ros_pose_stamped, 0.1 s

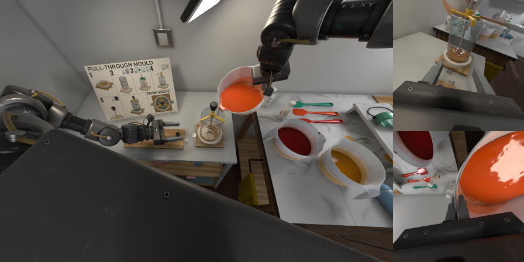R 635 -72 301, 41 -17 -90, -28 91 -30, 4. L 411 233 114, 55 -77 -31, -81 -58 0, 70. Base. Head 21 59. Camera 115 25 704, 48 19 -86, 36 -93 0
right_pose: {position: {x: 0.6347, y: -0.0721, z: 0.3007}, orientation: {x: -0.171, y: 0.959, z: -0.123, w: 0.191}}
right_gripper: {position: 0.0038}
left_pose: {position: {x: 0.4114, y: 0.2326, z: 0.1143}, orientation: {x: 0.720, y: -0.370, z: 0.523, w: 0.267}}
left_gripper: {position: 0.0700}
base: {forward: 0.0000, left: 0.0000, turn_left: 0.000}
head: {pan: 0.371, tilt: 1.031}

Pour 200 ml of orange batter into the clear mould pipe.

right_pose: {position: {x: 0.6336, y: -0.0713, z: 0.3036}, orientation: {x: -0.169, y: 0.960, z: -0.112, w: 0.192}}
right_gripper: {position: 0.0000}
left_pose: {position: {x: 0.4104, y: 0.2328, z: 0.1147}, orientation: {x: 0.719, y: -0.370, z: 0.524, w: 0.268}}
head: {pan: 0.372, tilt: 1.028}
